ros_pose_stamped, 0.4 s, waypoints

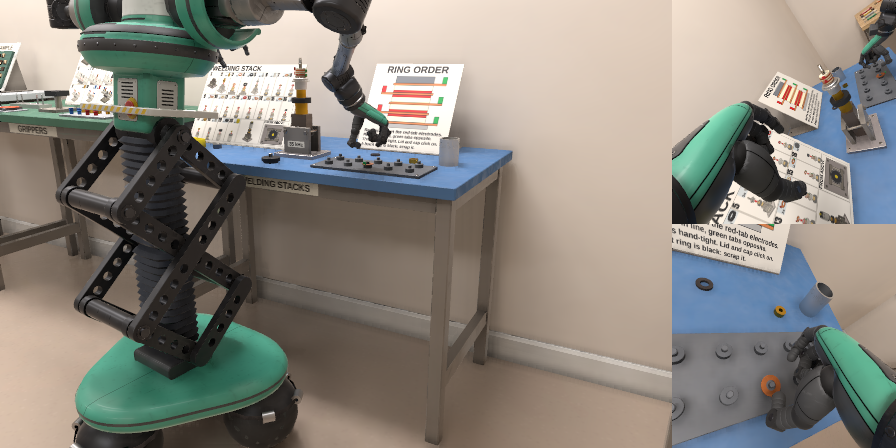R 398 -339 808, 7 12 -99, 87 -49 0, 27, tips 16 17 107, 16 76 108, 7 44 74, -10 40 66, -21 39 59. L 454 216 1040, 21 -37 -91, -46 78 -43, 47, tips 15 -4 125, 15 -90 125, 7 -43 74, -10 -40 66, -22 -39 60. Base. Camera -790 -1147 1049, 76 58 -30, 61 -79 -1
right_pose: {position: {x: 0.3981, y: -0.3391, z: 0.8081}, orientation: {x: -0.861, y: -0.504, z: -0.060, w: 0.035}}
right_gripper: {position: 0.0274}
right_thumb: {thumb_x: 0.0162, thumb_y: 0.0173, thumb_z: 0.1065}
right_index: {index_x: 0.0161, index_y: 0.0757, index_z: 0.1080}
right_middle: {middle_x: 0.0065, middle_y: 0.0436, middle_z: 0.0738}
right_ring: {ring_x: -0.0096, ring_y: 0.0398, ring_z: 0.0660}
right_little: {little_x: -0.0214, little_y: 0.0389, little_z: 0.0594}
left_pose: {position: {x: 0.4544, y: 0.2162, z: 1.0398}, orientation: {x: -0.254, y: 0.942, z: -0.211, w: 0.052}}
left_gripper: {position: 0.0475}
left_thumb: {thumb_x: 0.0150, thumb_y: -0.0039, thumb_z: 0.1245}
left_index: {index_x: 0.0149, index_y: -0.0896, index_z: 0.1251}
left_middle: {middle_x: 0.0065, middle_y: -0.0431, middle_z: 0.0738}
left_ring: {ring_x: -0.0101, ring_y: -0.0403, ring_z: 0.0659}
left_little: {little_x: -0.0217, little_y: -0.0391, little_z: 0.0597}
base: {forward: 0.0000, left: 0.0000, turn_left: 0.000}

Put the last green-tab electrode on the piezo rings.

right_pose: {position: {x: 0.3955, y: -0.3415, z: 0.7998}, orientation: {x: -0.863, y: -0.501, z: -0.060, w: 0.035}}
right_thumb: {thumb_x: 0.0160, thumb_y: 0.0179, thumb_z: 0.1065}
right_index: {index_x: 0.0158, index_y: 0.0757, index_z: 0.1079}
right_middle: {middle_x: 0.0065, middle_y: 0.0437, middle_z: 0.0739}
right_ring: {ring_x: -0.0096, ring_y: 0.0399, ring_z: 0.0661}
right_little: {little_x: -0.0211, little_y: 0.0389, little_z: 0.0588}
left_pose: {position: {x: 0.4548, y: 0.2166, z: 1.0395}, orientation: {x: -0.254, y: 0.943, z: -0.211, w: 0.052}}
left_gripper: {position: 0.0478}
left_thumb: {thumb_x: 0.0151, thumb_y: -0.0036, thumb_z: 0.1245}
left_index: {index_x: 0.0149, index_y: -0.0898, index_z: 0.1251}
left_middle: {middle_x: 0.0065, middle_y: -0.0431, middle_z: 0.0737}
left_ring: {ring_x: -0.0101, ring_y: -0.0404, ring_z: 0.0660}
left_little: {little_x: -0.0210, little_y: -0.0390, little_z: 0.0592}
base: {forward: 0.0000, left: 0.0001, turn_left: 0.000}
